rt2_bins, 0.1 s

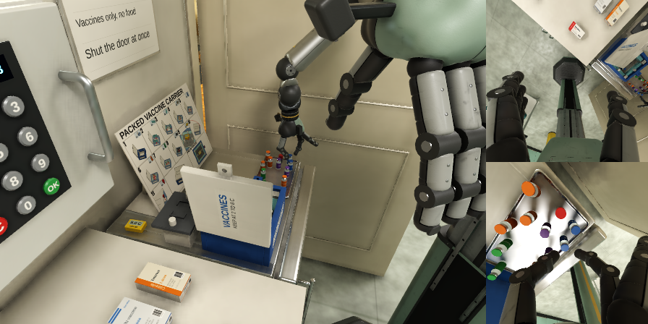R 139 -576 80, -12 6 -99, -97 -22 10, 23, tips 0 -21 145, 23 103 129, 0 19 147, -23 101 131. L 407 61 526, 0 0 -100, 0 -100 0, 126, tips 0 76 145, 23 -74 147, 0 -74 147, -23 -74 147. Base. Camera 595 230 665, -26 -78 -57, -95 31 1

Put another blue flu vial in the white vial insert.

0 128 129 122 128 128 128 209 128 128 128 128 128 128 128 128 128 128 128 128 128 128 128 128 128 128 0 128 128 128 128 128 128 128 128 128 128 128 128 128 128 128
